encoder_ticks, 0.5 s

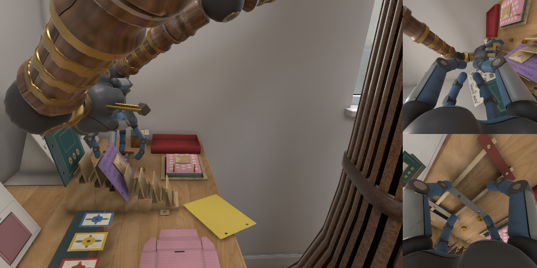R joints -47 76 118 66 93 58 -38, 749 -52 49, 1 0 -100, -97 -25 -1, 117, tips 0 -68 179, 65 0 179, 0 69 179, -66 0 179. L joints 68 78 -122 94 -2 49 100, 634 195 295, 14 -98 -17, -69 3 -73, 27, tips 0 24 179, 23 0 179, 0 -23 179, -24 0 179. Torso joints 504. Base. Camera 318 799 434, 15 -94 -30, -98 -18 6
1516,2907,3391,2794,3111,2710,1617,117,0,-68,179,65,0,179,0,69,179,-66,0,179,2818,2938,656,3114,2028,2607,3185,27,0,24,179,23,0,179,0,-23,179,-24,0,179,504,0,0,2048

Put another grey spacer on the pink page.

1355,2964,3456,3087,3219,2696,1445,114,0,-67,179,66,0,179,0,67,179,-67,0,179,2817,2937,656,3112,2027,2606,3185,27,0,23,179,23,0,179,0,-23,178,-23,0,178,504,0,0,2048
